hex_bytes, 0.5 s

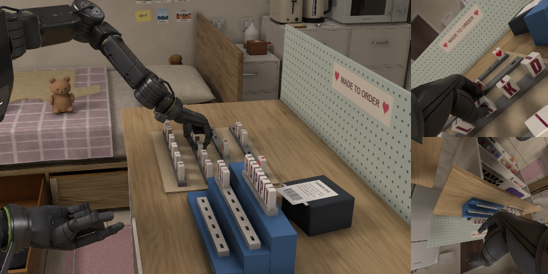R -131 401 650, 96 -25 13, 9 71 70, 29, tips 12 11 104, 12 68 105, 5 37 62, -9 34 56, -18 33 50. L -10 576 1333, 19 98 3, -97 19 -17, 10, tips 13 -27 104, 20 -49 105, 5 -50 105, -8 -34 52, -17 -33 47. Base. Camera 627, 0 38 92, 100 -1 0

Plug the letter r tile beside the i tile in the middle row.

800800800800800800A378008008008008008008008008008008008008008008008027E2759800800800FFF8008008008008008008008008008028027DA7FC8037ED800800800
